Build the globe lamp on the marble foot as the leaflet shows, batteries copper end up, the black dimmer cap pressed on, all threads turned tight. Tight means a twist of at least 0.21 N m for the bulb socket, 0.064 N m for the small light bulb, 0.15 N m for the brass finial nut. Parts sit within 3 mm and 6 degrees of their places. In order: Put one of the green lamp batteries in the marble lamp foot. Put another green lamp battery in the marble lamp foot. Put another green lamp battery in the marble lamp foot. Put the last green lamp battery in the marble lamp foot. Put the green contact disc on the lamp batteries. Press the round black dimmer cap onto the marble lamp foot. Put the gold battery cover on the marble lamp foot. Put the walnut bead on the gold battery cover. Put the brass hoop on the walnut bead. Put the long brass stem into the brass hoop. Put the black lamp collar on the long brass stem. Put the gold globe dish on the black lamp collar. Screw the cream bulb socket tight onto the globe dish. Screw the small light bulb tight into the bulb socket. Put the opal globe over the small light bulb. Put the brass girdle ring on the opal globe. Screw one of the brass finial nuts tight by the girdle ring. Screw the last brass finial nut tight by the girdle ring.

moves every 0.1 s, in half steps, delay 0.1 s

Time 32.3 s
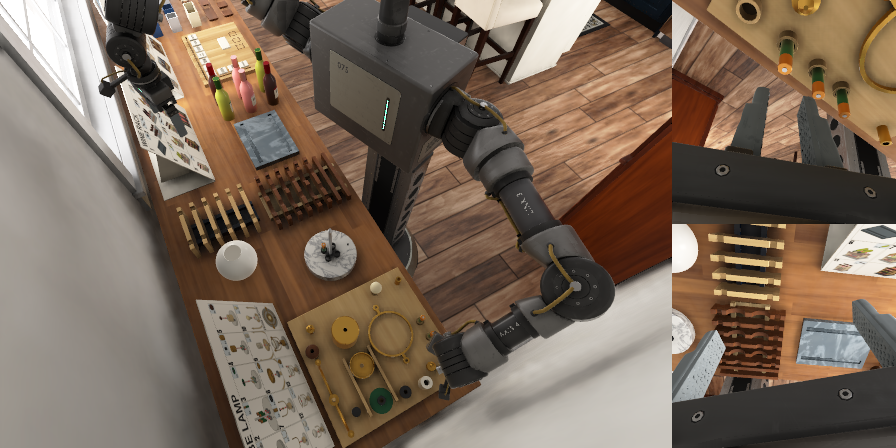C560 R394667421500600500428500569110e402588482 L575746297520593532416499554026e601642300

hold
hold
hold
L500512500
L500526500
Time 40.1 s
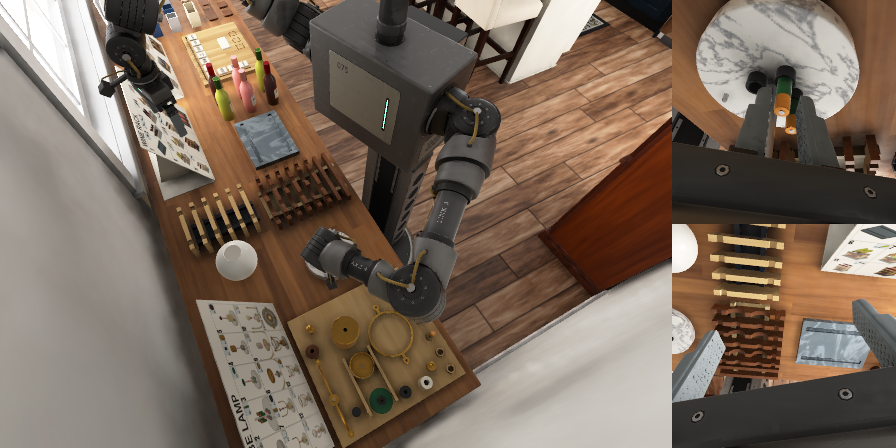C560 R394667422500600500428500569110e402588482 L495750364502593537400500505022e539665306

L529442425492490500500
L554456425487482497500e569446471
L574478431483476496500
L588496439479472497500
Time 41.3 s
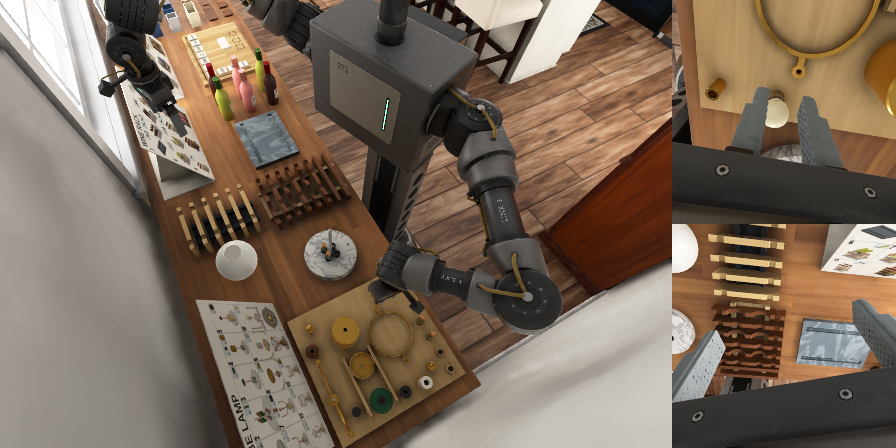C560 R394667421500600500428500569110e402588482 L538742328502600501410502456026e582649297

L596506448479470489500e566492509
L594508446481472488500
L590512445485476489500
L579516446487482491500
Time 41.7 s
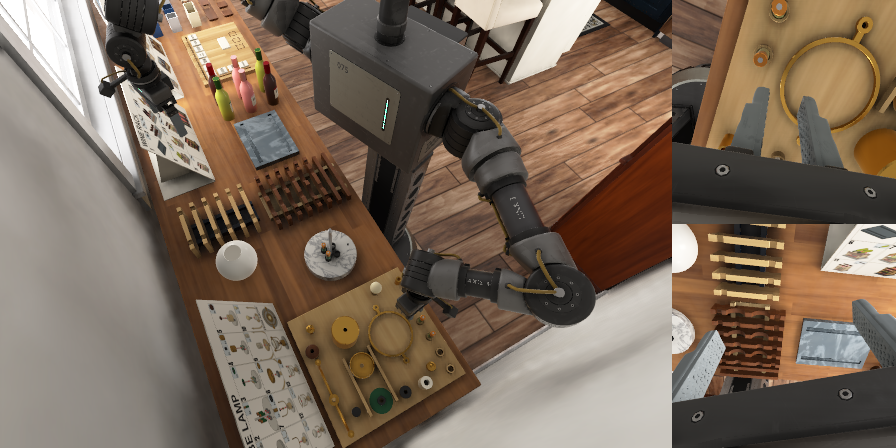C560 R394667422500600500428500569110e402588482 L557743317510599488421500438026e595647299

L562518452493490496500
L542516463495496497500
L526510473
L513506485
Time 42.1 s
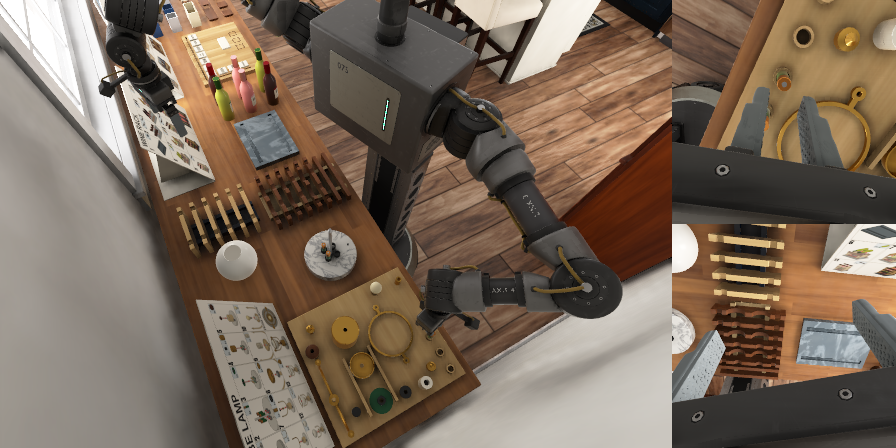C560 R394667421500600500428500569110e402588482 L569747308514598484426500433026e608648303

L505502495500500500500
hold
hold
L500512500
L500526500
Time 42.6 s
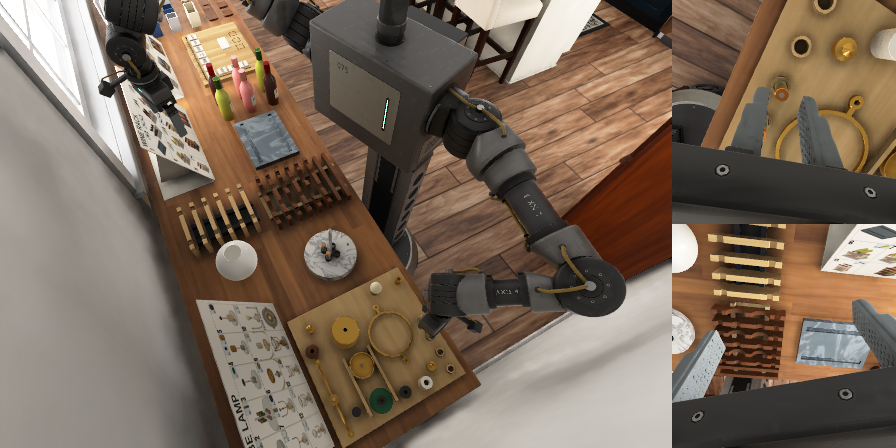C560 R394667421500600500428500569110e402588482 L570747307514598484426500433026e610648304

L500542500
L500550500
L500542500
L500528500
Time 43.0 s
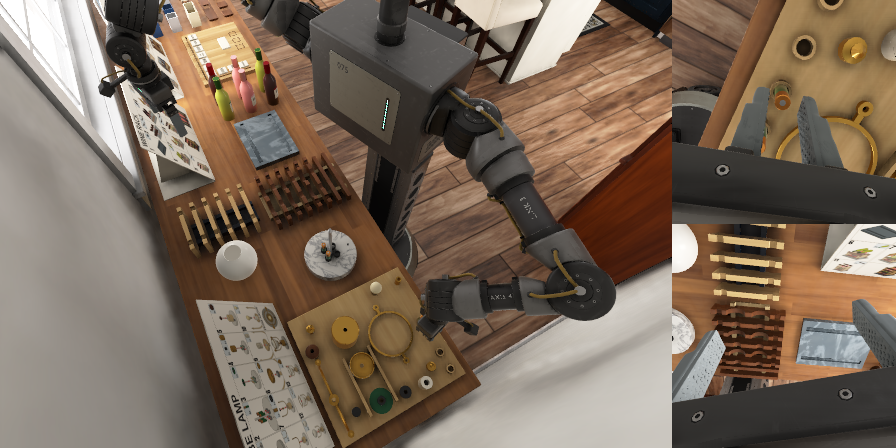C560 R394667421500600500428500569110e402588482 L570755307514598484426500433026e608652303

L500512500
L500504502
hold
L500500500500500500474
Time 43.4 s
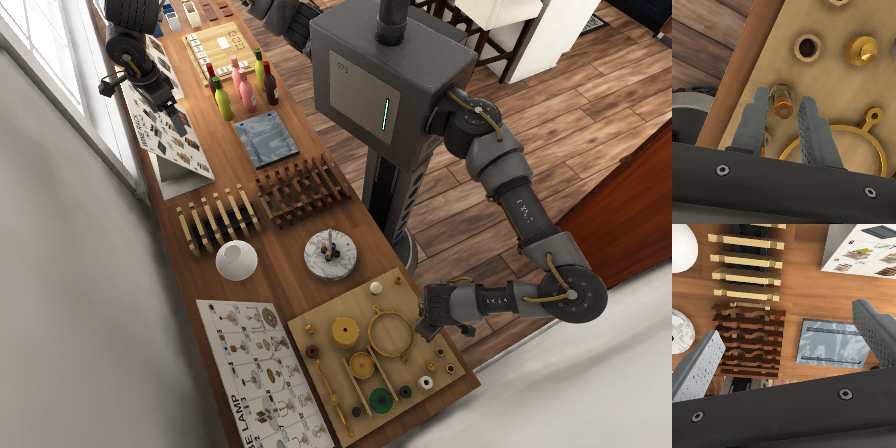C560 R394667421500600500428500569110e402588482 L570758307514598484425500433026e607654303

hold
L500502500
hold
hold
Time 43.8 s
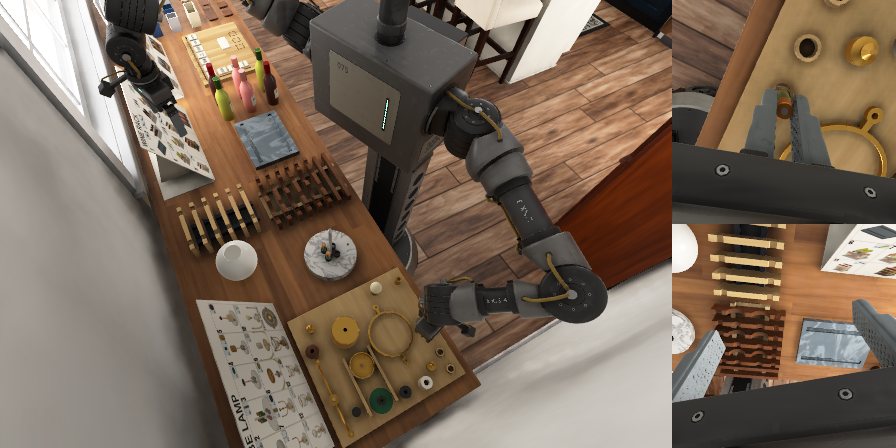C560 R394667422500600500428500569110e402588482 L570758307514598484425500433013e607654303

hold
L500488500e500488498
L499472502
L497446503
L492428508
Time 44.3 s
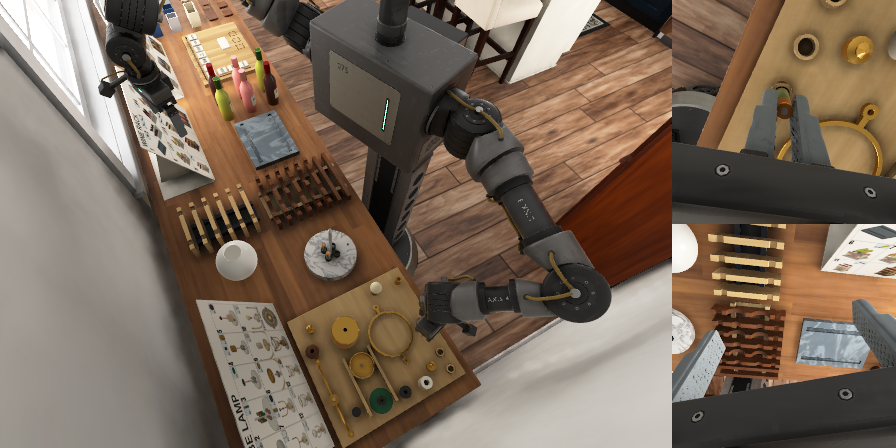C560 R394667421500600500428500569110e402588482 L570755307514598484425500433013e607652303

L479412522
L463410534502504500500e459446483
L435430547502516500500e406440469
L413460556500526498500e360450464
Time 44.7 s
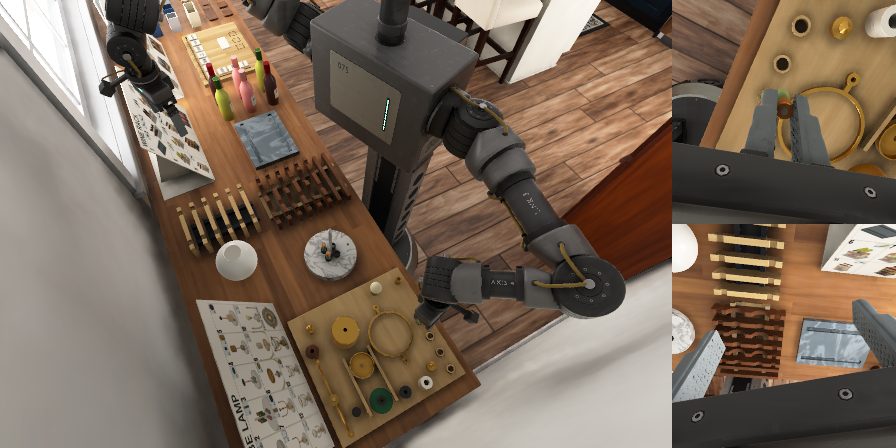C560 R394667422500600500428500569110e402588482 L564738312513598484424499435013e606644302

L400484563500532498500e324464471
L395496567500534498500e311474486
L395500569500536500500e316488504
L401502574502538500500e326496520
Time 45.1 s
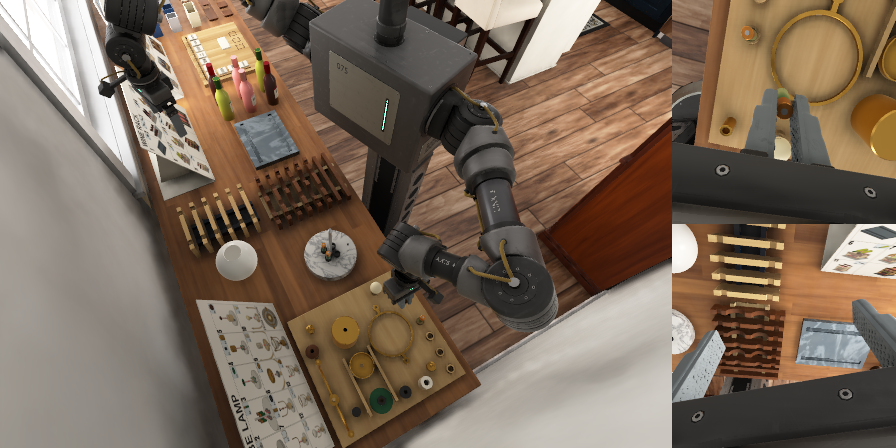C560 R393668421500600500428500569110e403588482 L545735324510598481412500453013e574636297

L404502579502538501500e323486541
L410504586500538502500e325490557
L417502590500538500500e338498568
L423500597500536500500e342494588
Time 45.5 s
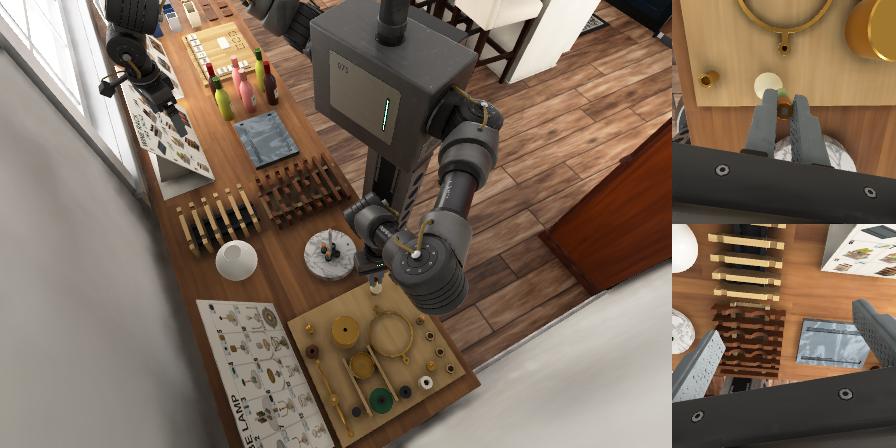C560 R394667421500600500428500569110e403588482 L526736340504598479403500478013e538634304

L430500603500536500500e347486605
L440502607500536500500e363496614
L444502610500538500500e382506617
L448504609500536500500e399510619
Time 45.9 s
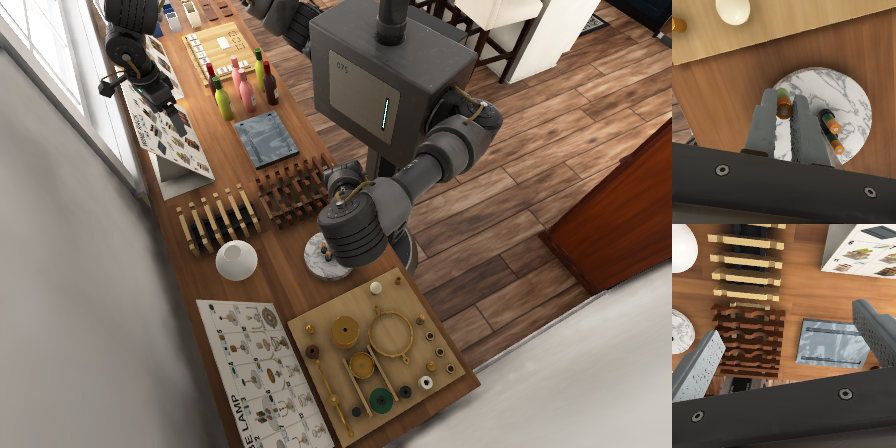C560 R394668422500600500428500569110e402588482 L513736361500598478400500502013e508633324

L445508606500536502500
L447518593502534500500
L454532546502526500500
L465542500500516502500
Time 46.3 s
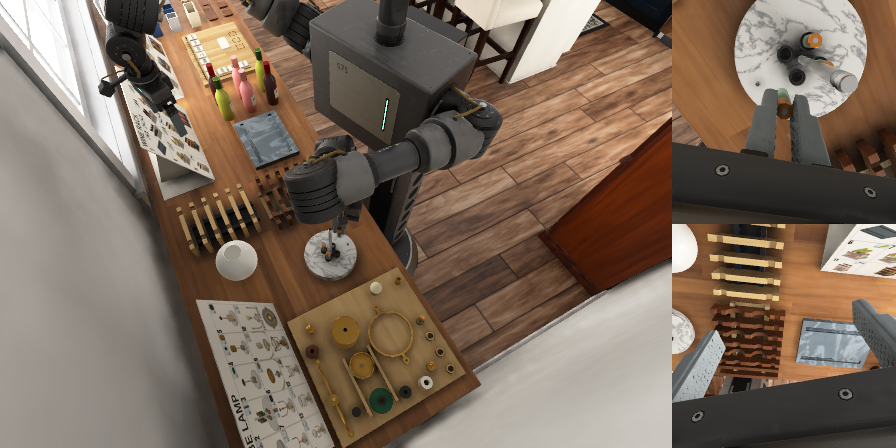C560 R394667422500600500428500569110e403588482 L502738381495598479404501526013e491636346

L479538474
L489526474
L496512484500500500500
hold
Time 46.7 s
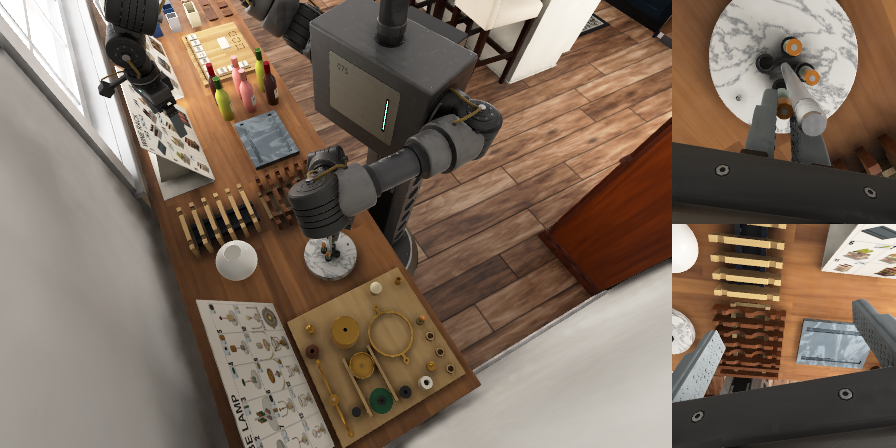C560 R394667421500600500428500569110e403588482 L498745377493598480405500531013e492643343

hold
hold
hold
hold
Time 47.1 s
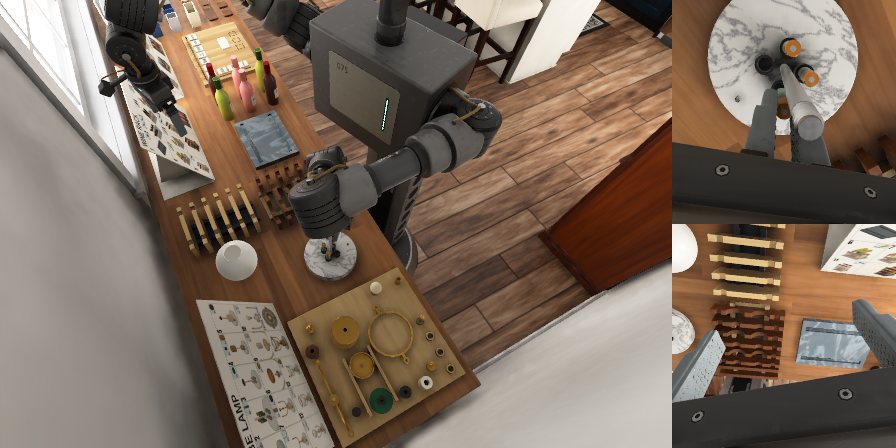C560 R394667422500600500428500569110e403588482 L498745377493598479405500531013e493643342

L502502500
L500504502
L500508502
L500510500
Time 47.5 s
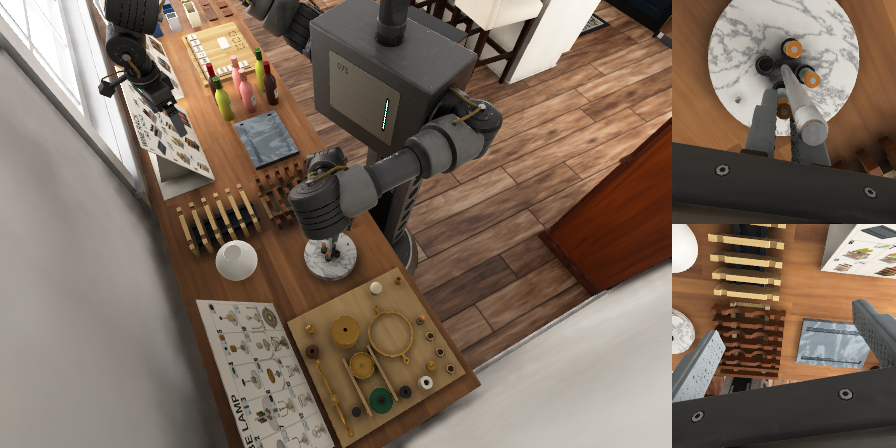C560 R394667422500600500428500569110e403588482 L498746377493598480405500531013e493644342

L502510500
L500510500
L500512500
L500512500
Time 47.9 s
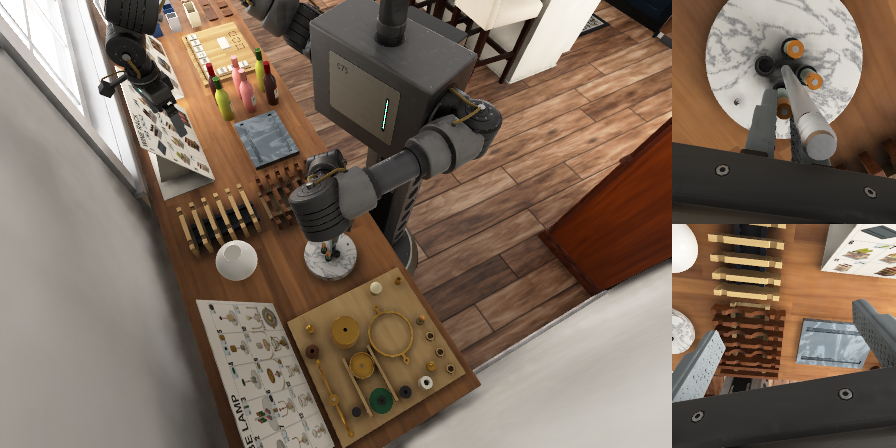C560 R394667421500600500428500569110e403588482 L498748377493598480405500531013e493646342

L500512500
L500510500
L500510500
L502512500
